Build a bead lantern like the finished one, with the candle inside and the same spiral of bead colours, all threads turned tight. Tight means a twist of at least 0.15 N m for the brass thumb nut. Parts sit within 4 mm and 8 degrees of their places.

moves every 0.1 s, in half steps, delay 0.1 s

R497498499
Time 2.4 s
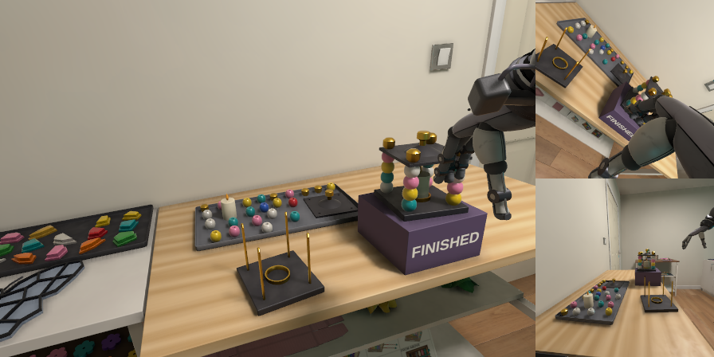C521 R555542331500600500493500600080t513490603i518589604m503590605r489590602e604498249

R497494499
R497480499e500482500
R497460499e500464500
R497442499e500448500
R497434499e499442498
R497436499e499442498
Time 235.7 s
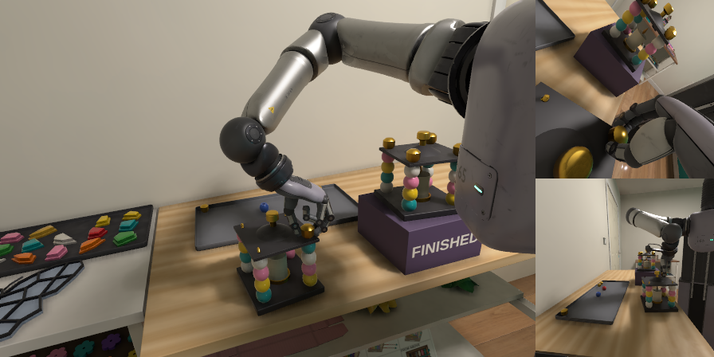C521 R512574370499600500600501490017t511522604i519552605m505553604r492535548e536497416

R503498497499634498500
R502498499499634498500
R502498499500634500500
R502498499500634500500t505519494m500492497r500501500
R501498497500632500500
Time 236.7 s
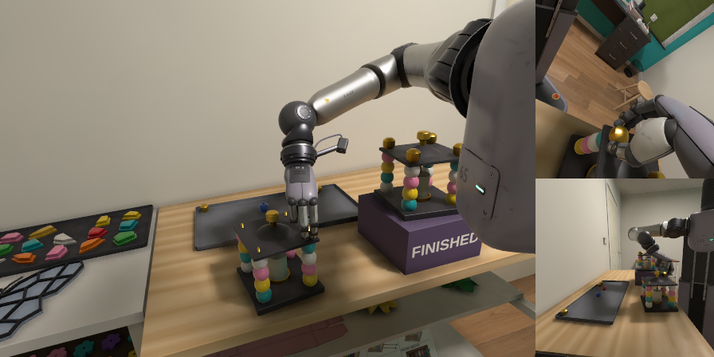C521 R513574370500600500485500401019t510523604i520554605m505556605r491536547e576513426

R498500501500388500500t500496500i500504500m500503500
R497500499499364498500t501493500i500508500m500506500r500499502
R497498497497354499500m500506500r500499504
R498496494497352499500t502496500m500504500r500499506
R500496494497352499500m500501500e374468449
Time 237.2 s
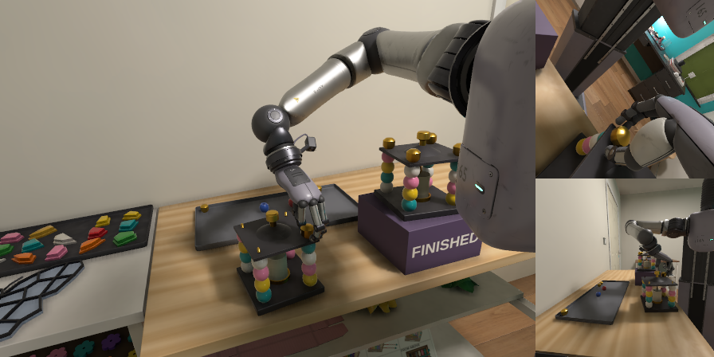C521 R513574370500600501552501415032t511517604i520561605m505562605r491535549e555502424

R501498496500352500500r500500504
R499498496500352500500
R499498498500352500500
R501498497500352500500r500500501
R501500497500352500500e447482454
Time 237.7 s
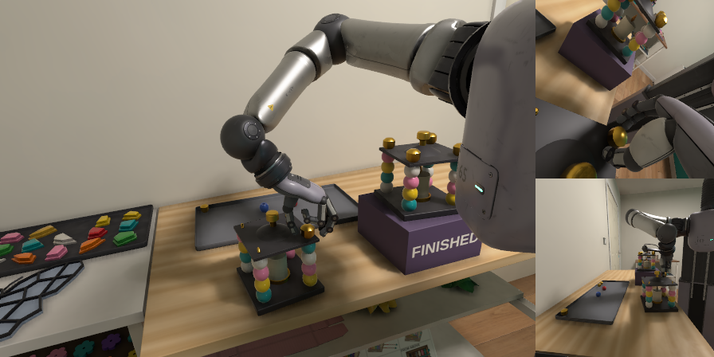C521 R512574370500600500600500503035t512515604i520563605m505564605r491534555e532496414

R501498497500352500500t501508501i500495500m500491500
R499498498502354499500t501510501m500490500
R499498496502382499500t501504500i500495500m500494500
R501498497502434499500t500499500i500495500m500496500
R501498497500504500500t499502499i500497500m500499500
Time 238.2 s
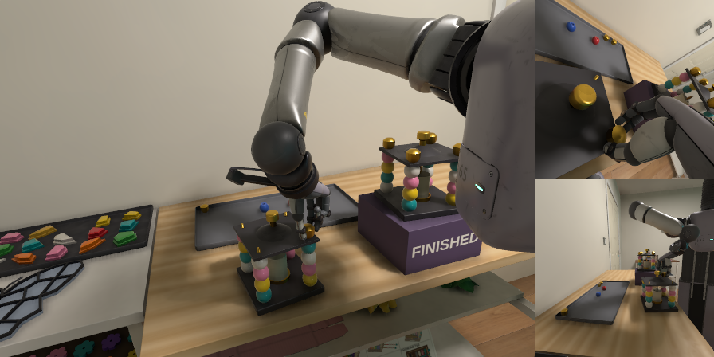C521 R512574370500600500545500589023t513521605i520558605m505555605r491534555e524491405

R502500499500570500500t500510498i500497499m500496498e509516514
R499500498500614500500t501518495i499495498m500493497r500500498
R500500500500638500500t502522493i499492497m499491496
R500498500500648500500t504521493i499493498r500500498
R503498501500650500500r500500498
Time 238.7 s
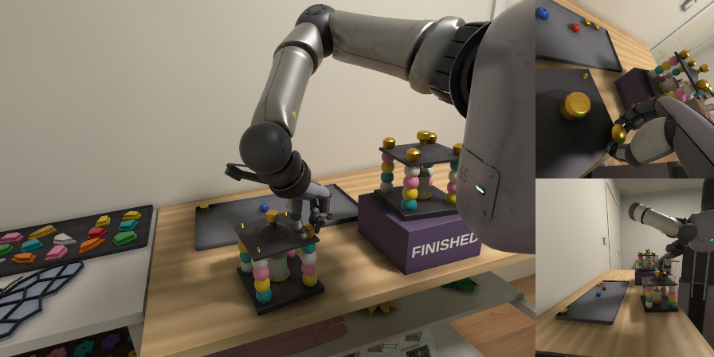C521 R512574369499600500585500553017t510524604i520554604m505552604r491534554e527494410

R503498501499650498500t506519494r500500498
R503498501499650498500i499493498r500500498e585528558
R503498503499652498500t506520494r500500498
R505498503500652500500
R505498503500652500500t507520494r500501498
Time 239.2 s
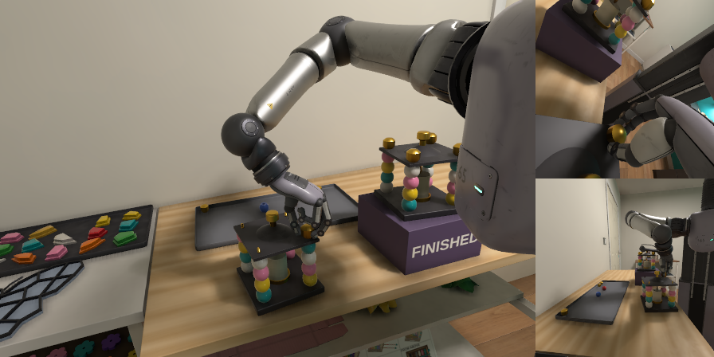C521 R512574369500600500588500453016t509524604i519554605m504552604r491534551e544499421

R505498503499650498500
R507498502499650498500
R506500500499650498500t508517494r500501498
R506498498497622499500t504508498i499496499m500496499r500500499
R506498498497570499500t500499500i500499500m500499500r500500501
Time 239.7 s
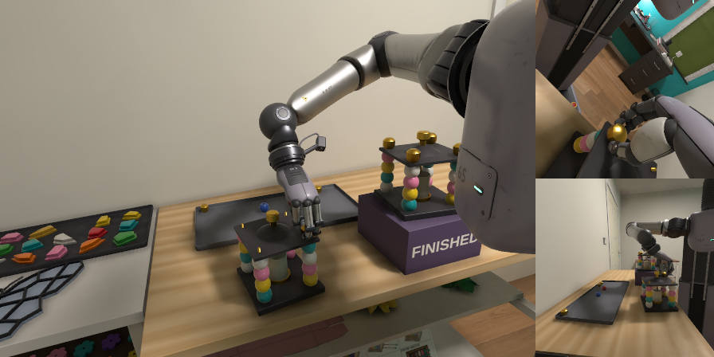C521 R512574370500600501504501400016t510525604i520555605m504553605r491536548e573510427

R506498498498500501500t499498500i500501500m500501500
R505500496500434500500t500497500i500502500m500502500
R503500497500388500500t501496500i500503500m500502499e380436493
R501500497499362498500t501492500i500507500m500506499r500499501
R497498497499354498500t502494500i500505500m501507499r500499503
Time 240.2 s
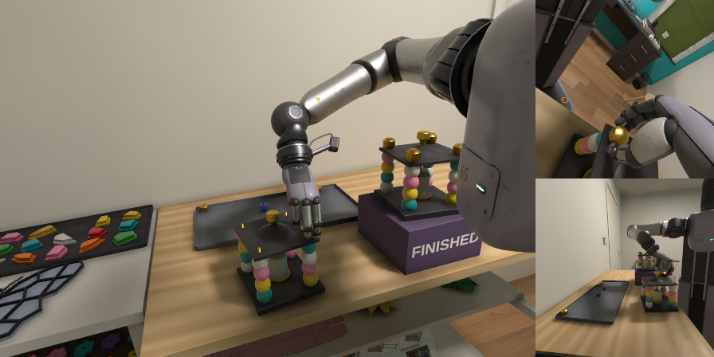C521 R513574370500600501524501403024t509521604i519558605m504557605r491535550e561504426

R496498495497352499500t503496500m502506500r500499504
R498498494497352499500m501503501r500499504e374468451
R501498496497352499500m501500501
R501498497500352500500r500500502
R501498497500352500500
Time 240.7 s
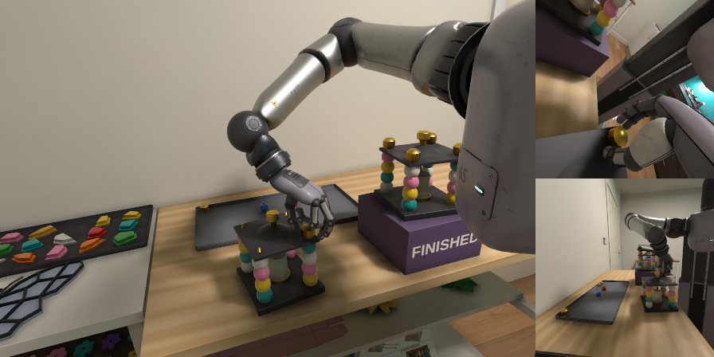C521 R513574370500600500596500472035t512516604i519563605m505564605r491534554e536497416

R501498497500352500500
R499498498500352500500
R499498498500352500500t501508500i500493500m500495500e459482459
R499498498500352500500t501510500i500491500
R501498496500378500500t500504500i500496500m500495500
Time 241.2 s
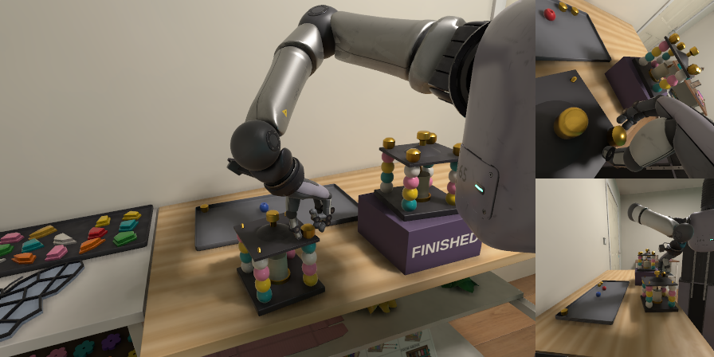C521 R513574370500600500572500569028t512519604i520559605m506561605r491534555e525492407

R501498497502422499500t500498500i500496500m500495500
Rt500499500i500499500m500497500
Rt500507499i500497500m500498499
Rt501514497i500495499m500496498r500500497
Rt501519495i499492498m499494497
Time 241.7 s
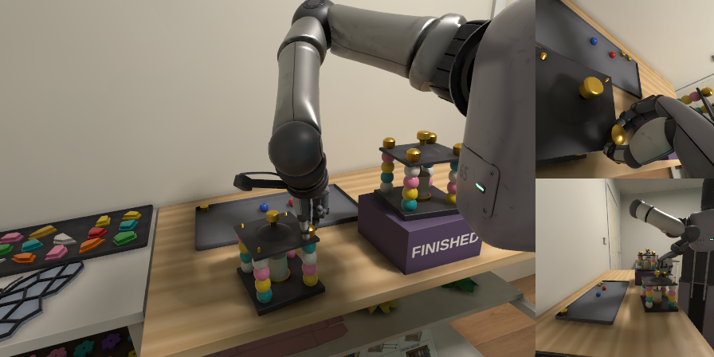C521 R513574370500600500535500594021t513521604i520555605m506555605r491534555e524490405

R501500497500502500500t502519494i499491497m499494497
R502500499500508500500r500500498
R502498499500522500500t503519494i499489497m500493498r500500498
R502498499500556500500r500500498
R502500499500590500500i498490497r500500498
